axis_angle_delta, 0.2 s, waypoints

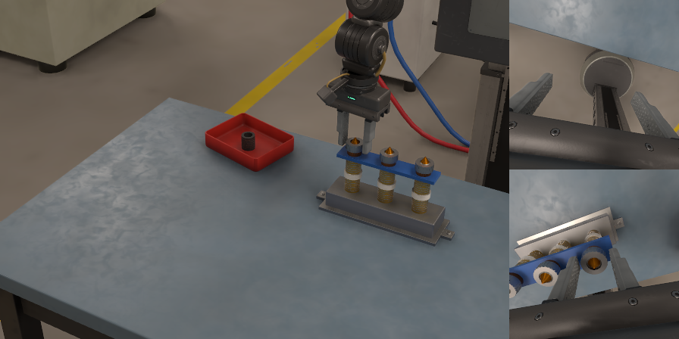R 544 -199 1000, 0 0 -100, -15 -99 0, 42. L 347 215 1117, 0 0 -100, 0 -100 0, 110. Base. Camera 1846 272 1851, -74 -39 -55, -46 89 -1

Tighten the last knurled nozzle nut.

right position: 0.0 0.0 0.1; rotation: 0.00 0.00 1.00 29.5
left position: 0.0 0.0 0.0
base: 0.0 0.0 0.0
